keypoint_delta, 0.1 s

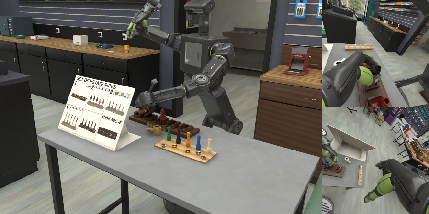R -124 194 1782, 0 100 0, -84 0 -54, 96, tips 15 -12 123, 21 106 124, 4 106 125, -13 107 122, -28 104 102. L -51 534 1543, 48 58 66, 78 7 -62, 14, tips 17 -32 124, 24 -61 125, 7 -62 125, -10 -43 56, -22 -42 51. Base. Camera 642, 0 34 94, 100 -1 0

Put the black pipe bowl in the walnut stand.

R500500500 L501504499486500509508502491t503474490i498512495m499515493r500501500l501501501 B500500500
